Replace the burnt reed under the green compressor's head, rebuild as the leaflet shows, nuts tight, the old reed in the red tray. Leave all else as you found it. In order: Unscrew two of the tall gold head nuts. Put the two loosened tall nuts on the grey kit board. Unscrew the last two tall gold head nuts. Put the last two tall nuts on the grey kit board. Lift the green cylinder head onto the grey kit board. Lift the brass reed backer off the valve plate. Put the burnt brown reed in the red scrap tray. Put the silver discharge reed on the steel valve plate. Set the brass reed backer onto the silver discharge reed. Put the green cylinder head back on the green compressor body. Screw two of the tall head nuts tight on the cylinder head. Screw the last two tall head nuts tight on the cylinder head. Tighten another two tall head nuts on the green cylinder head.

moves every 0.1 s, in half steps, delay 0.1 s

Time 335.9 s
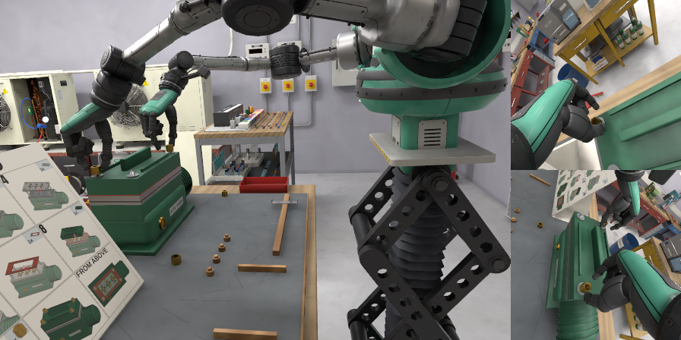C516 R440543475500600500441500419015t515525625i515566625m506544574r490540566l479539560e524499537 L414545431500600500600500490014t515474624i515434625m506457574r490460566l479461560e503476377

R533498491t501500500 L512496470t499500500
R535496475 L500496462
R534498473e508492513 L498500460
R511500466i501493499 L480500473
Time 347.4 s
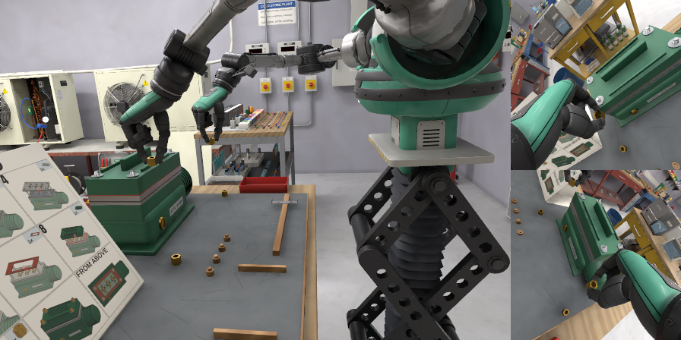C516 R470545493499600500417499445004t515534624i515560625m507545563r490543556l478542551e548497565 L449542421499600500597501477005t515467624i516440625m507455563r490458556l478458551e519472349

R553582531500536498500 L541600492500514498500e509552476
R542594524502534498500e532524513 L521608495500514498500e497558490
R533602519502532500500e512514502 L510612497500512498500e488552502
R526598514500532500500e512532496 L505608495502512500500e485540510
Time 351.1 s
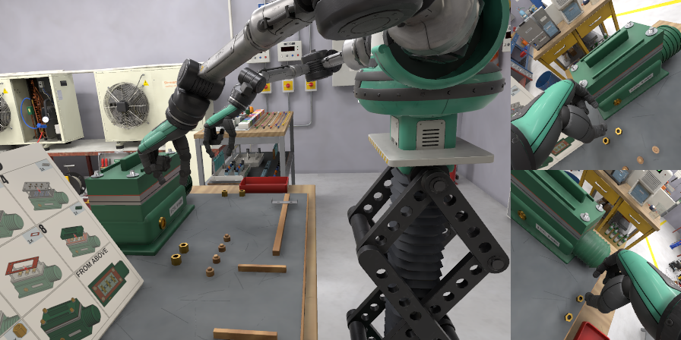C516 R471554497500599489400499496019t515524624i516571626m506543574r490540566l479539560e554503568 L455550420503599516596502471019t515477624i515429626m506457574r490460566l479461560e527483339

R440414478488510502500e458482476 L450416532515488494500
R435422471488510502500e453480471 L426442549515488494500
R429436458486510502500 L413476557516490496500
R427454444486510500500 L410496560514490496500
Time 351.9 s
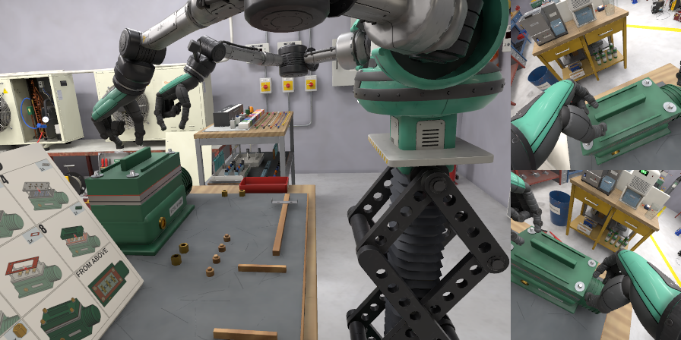C516 R444532477497596472400500509019t515524624i516571626m506543574r490540566l479539560e532498550 L429535438506594534599499484019t515477624i515429626m506457574r490460566l479461560e512479357

R441504426490508503500
R453502442492508503500
R468502460494506503500 L502500500
R481502481
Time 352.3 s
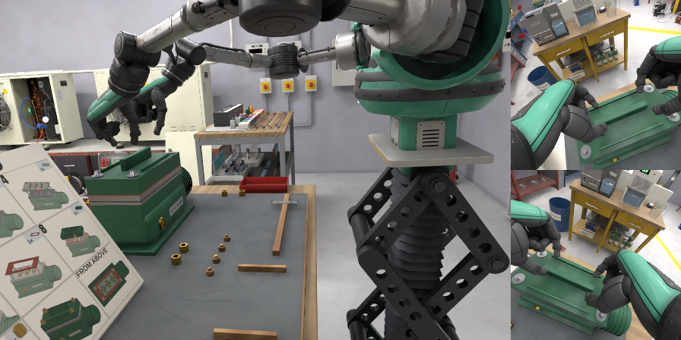C516 R433533463495594466401500514019t515524624i516571626m506543574r490540566l479539560e523498536 L427535440505593536599500485019t515477624i515429626m506457574r490460566l479461560e510480360

hold
hold
hold
hold
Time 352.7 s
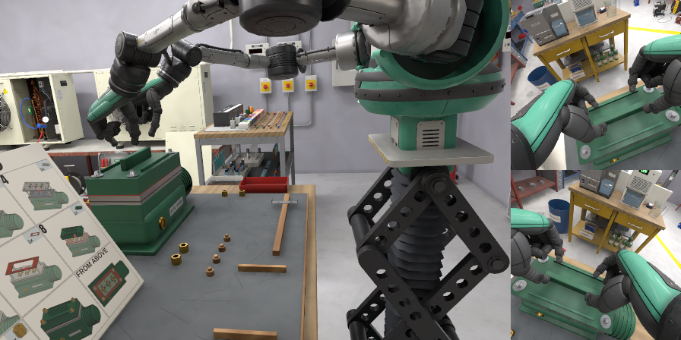C516 R431533462494594465401500515019t515524624i516571626m506543574r490540566l479539560e521499532 L427535440505593536599500485019t515477624i515429626m506457574r490460566l479461560e510480360

Lt500501500i500498500m500500501
Lt500508501i501490501m499499512
Lt500521502i501479501m498487534
Lt500530500i504474500m499456548
Lt500527497i506478498m499442538
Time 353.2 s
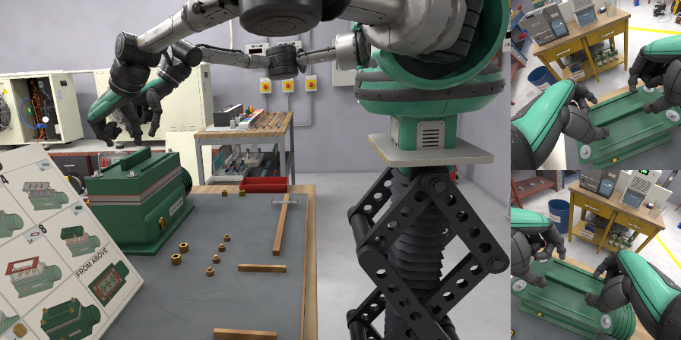C516 R431533462494594465401499515019t515524624i516571626m506543574r490540566l479539560e522499532 L427535440505593536599500485042t515490626i516414627m505453597r490460566l479461560e510480360

Li507485497m501455517
Lt500507498i505492498m502473502
hold
hold
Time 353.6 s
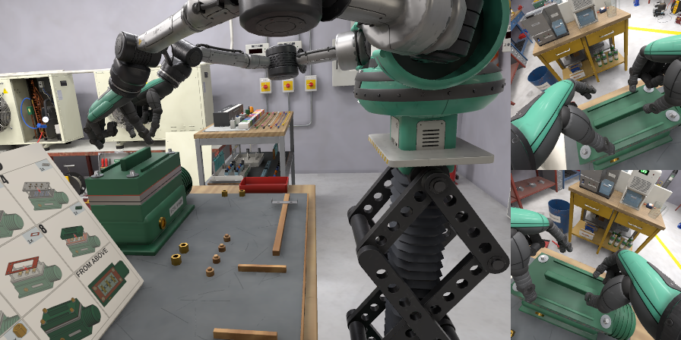C516 R431533462494594465401499515019t515524624i516571626m506543574r490540566l479539560e522499532 L427535440505593536599500485096t515512623i523394624m506397625r490460566l479461560e510480360

hold
Rt500497501i500503501m500500503
Rt500488502i501514502m499500516
Rt500476502i503525501m499518539
Rt500470499i506528498m498551547
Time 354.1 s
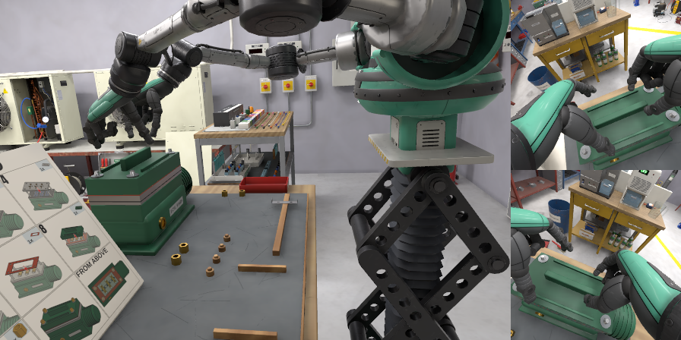C516 R431533462494594465401499515029t515517626i516580628m505542584r490540566l479539560e522499532 L427535440505593536599500485096t515512623i523394624m506394625r490460566l479461560e510480360

Rt500476496i505520496m501556534
Rt500486497i505511497m501543513
Rm502522500
Rm501510499
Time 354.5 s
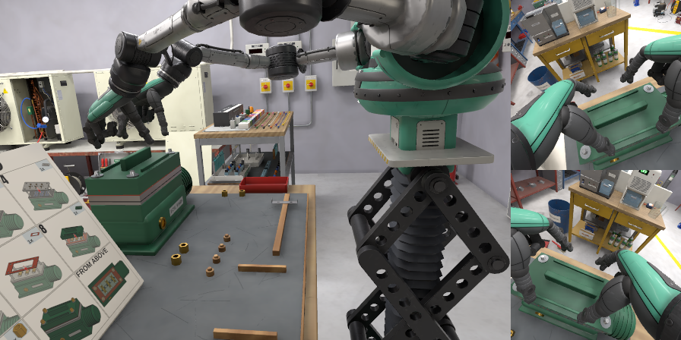C516 R431533462494594465401499515096t515489623i522603625m506599626r490540566l479539560e522499532 L427535440505593536599500485096t515512623i523394624m506394625r490460566l479461560e510480360

hold
Rt500507502i501497501m500498500 Lt500498501i500502501m500502500
R500504500t500513502i500491501m500491500 L500504500t500493501i500508501m500508500
R500508500t500516501i500488501m500488500 L500508500t500489501i500512501m500512500
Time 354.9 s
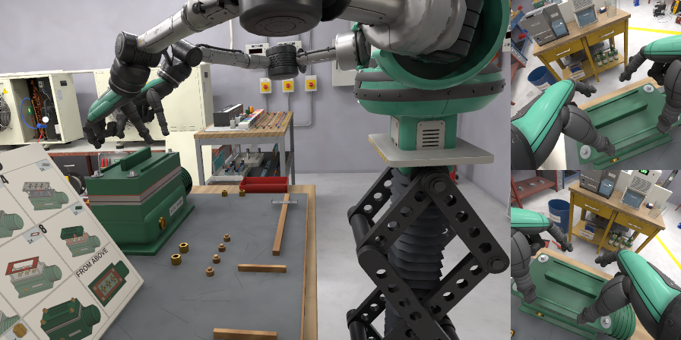C516 R431533462494594465401499515096t515491624i524603625m506605625r490540566l479539560e522499532 L427535440505593536599500485096t515512623i523395625m506395625r490460566l479461560e510480360

R500512500i500490500m500488500 L500512500t500486501i500512500m500512500
R500512498t500509499i500491499m500488500 L500514500i500511500m500512500
R502512500t500510500i500490500m500488500 L502514500i500512500m500512500
R502512500498500500500t500514500i500490500m500488500 L502514500t500497498i500512500m500512500
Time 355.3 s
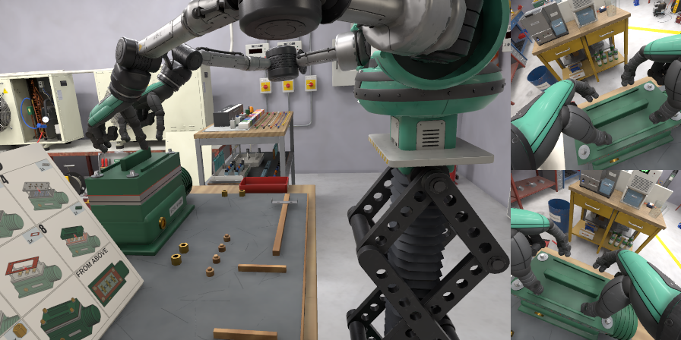C516 R431536461494593465401499515068t515506624i523589626m506589625r490540566l479539560e522500532 L427538440505593535599500485071t515496626i523411625m506410625r490460566l479461560e509481360

R500512502t500513500i500489500m500488500 L502514500t500492499i500512500m500512500
R500512500t500510500i500489500m500488500 L500514500t500489500i500512500m500512500
R500512500t500508500i500488500m500489500 L500514500t500488500i500511500m500512500e496498503
R500512498t501507499i500495499m500496499l500500499 L500514500t500489500i500505500m500505500
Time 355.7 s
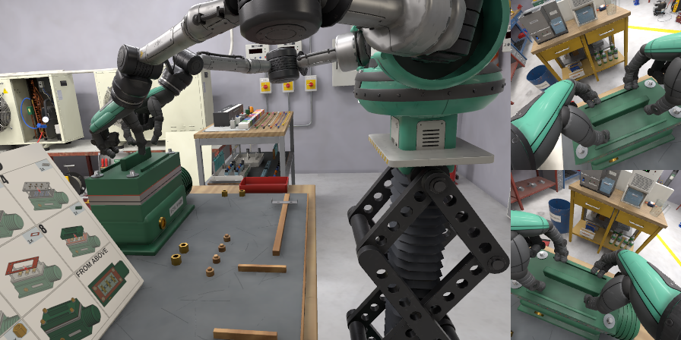C516 R431538461494593464401500515039t515521624i523575626m506574625r490540566l479539560e522501533 L427541440505593536599500485047t515488624i523426625m506426625r490460566l479461560e509482360

R500512500t500498500i500498500m500499500l501500500 L500516500t500490500i500504500m500504500
R502514500500500498500t500501500i500498500m500498500 L502520500t500498499i500503499m500503499
R502516500t501515496i499490498m500491498r500500499l500500499 L502520500t501484497i499511498m500511497r500500498l500499498
R500518500t500501500i500498500m500499500r500500501l500500501 L500518500t500498500i501500500m500501500r500500501l500499500
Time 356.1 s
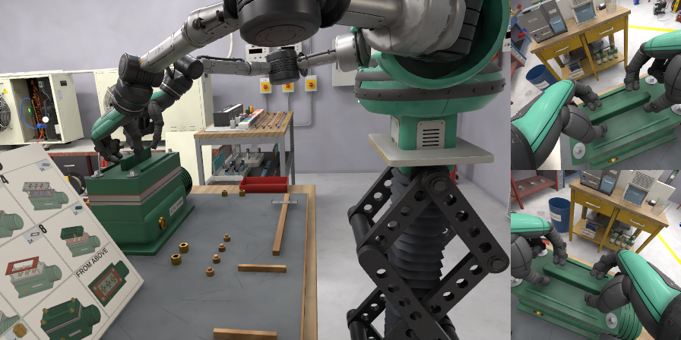C516 R431541461495593464401500515032t515523624i523570626m506570625r490540566l479539559e522502532 L427544440505593535599500485032t515478624i523432625m506432625r490460566l479461560e509482360

R500518500t500507499i500496499m500497499r499500500l500500499 L500512500t501490498i500504499m500504499r500500499l500500499
R500516500t499493502i501504501m500503501r500500501l500500501 L500504500t500504501i501495501m500495501r500500501l500500501
R502510500 L500500500500502500500m500497501
hold
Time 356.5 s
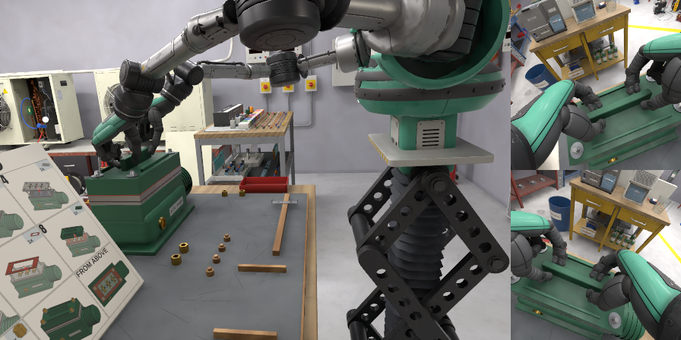C516 R431545461495593464401500515023t515529624i524567625m506567625r490540566l479539559e522504532 L427546440505593535599500485022t515472623i524434625m506434624r490460565l479461559e509484361

hold
Rt500502500i500498500m500499500 Lt500499500i500502500m500502500
Rt500505500i500495500m500496500 Lt500496500i500505500m500505500
L502498500
R500500500t500505500i500495500m500496500 Li500505500m500505500
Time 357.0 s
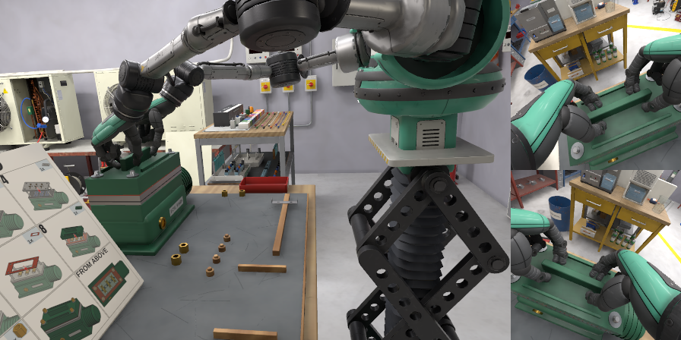C516 R431545461495593464401500515024t515527624i524567625m506567625r490540566l478539560e522504532 L427547440506593535599500484025t515473624i524434625m506434625r490460566l479461560e509484361

Rt500504500i500495500m500496500 Lt500497501i500505500m500505500
R500500500t500504500i500495500m500496500 Li500505500m500505500
Rt500504500i500495500m500496500 Lt500497500i500505500m500505500
Rt500504500i499500500m500496500 Lt500495500i499500500m500500499
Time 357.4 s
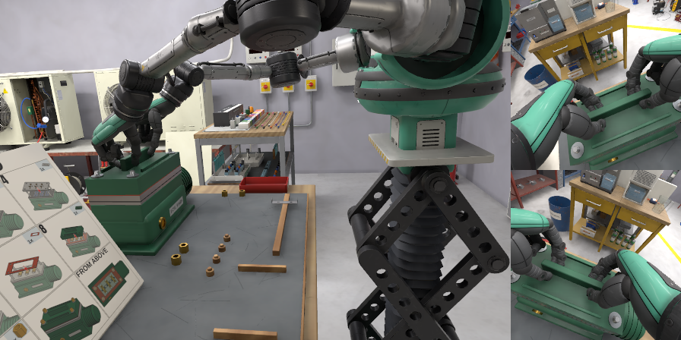C516 R431545461495593464401500515014t515533624i524561626m506562625r490540566l478539560e522504532 L427546440506593535599500484015t515470625i524440626m506440626r490460566l479461560e509484360

Rt500501500i500498500m500500501 Lt499494500
Rt502517494i498491497m500493497r500500498l500500499 Lt500499500i500501500m500501500
Rt504533483i497481492m499485491r500500497l501500497 Lt501485494i499511496m499511496r500500499l500500499
Rt507544472i495474487m498477486 Lt504469485i497521492m499519491r500500497l500500497
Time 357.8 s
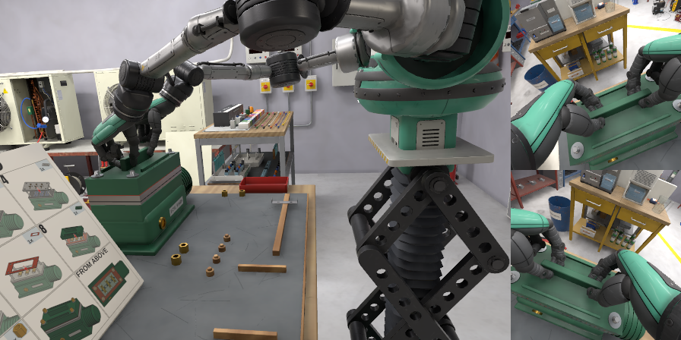C516 R431545461495593464401500515011t515535624i524560626m506561626r490540566l478539560e522504532 L427546440506593535599500484012t515466625i524439626m506439625r490460566l479461560e509484360

Rt507543473m498478487r500500497l501501497 Lt506457473i495527487m498525485
Rr500500497l501500497 Li494525488m498523486r500500497l501499497
Lt506457474i494525488m497523487r500500497l501499498
Rr500500497l500500498 Ll501499498
